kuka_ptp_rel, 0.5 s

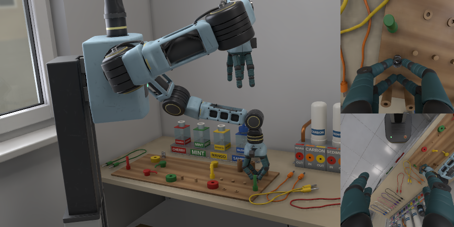R joints 109 21 -88 98 109 -96 -12, 411 -18 1257, 0 0 -100, 0 100 0, 112, tips 19 -66 131, 19 66 131, -19 66 131, -19 -66 131. L joints 34 21 -41 60 37 -79 -4, 515 228 837, 0 0 -100, -90 43 0, 14, tips 19 15 130, 19 -15 130, -19 -7 128, -19 5 128. Torso joints 858. Base. Camera 112 -1282 1482, 6 97 -24, 99 -8 -8

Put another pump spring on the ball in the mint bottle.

R: PTP_REL {A1 0.02, A2 -0.03, A3 0.01, A4 0.04, A5 0.01, A6 0.00, A7 0.06}
L: PTP_REL {A1 -2.01, A2 8.90, A3 3.37, A4 20.20, A5 2.12, A6 -12.99, A7 4.87}
L: GRIP(0.2)
